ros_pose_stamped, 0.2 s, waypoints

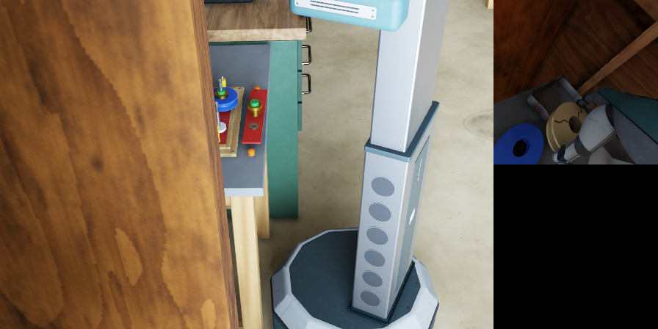R 509 336 987, -1 0 -100, 82 57 -1, 80, tips 15 -1 125, 24 97 126, 6 92 126. Base. Camera -408 1299 1847, 40 -66 -63, -87 -48 -6
pose: {position: {x: 0.5094, y: 0.3360, z: 0.9869}, orientation: {x: -0.461, y: -0.887, z: 0.002, w: 0.002}}
gripper: {position: 0.0805}
thumb: {thumb_x: 0.0154, thumb_y: -0.0010, thumb_z: 0.1248}
index: {index_x: 0.0237, index_y: 0.0967, index_z: 0.1263}
middle: {middle_x: 0.0061, middle_y: 0.0922, middle_z: 0.1255}
base: {forward: 0.0000, left: 0.0000, turn_left: 0.000}

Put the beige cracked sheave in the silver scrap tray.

pose: {position: {x: 0.5478, y: 0.3769, z: 0.9847}, orientation: {x: -0.453, y: -0.891, z: 0.002, w: 0.002}}
gripper: {position: 0.0657}
thumb: {thumb_x: 0.0158, thumb_y: 0.0186, thumb_z: 0.1257}
index: {index_x: 0.0229, index_y: 0.0884, index_z: 0.1276}
middle: {middle_x: 0.0063, middle_y: 0.0791, middle_z: 0.1243}
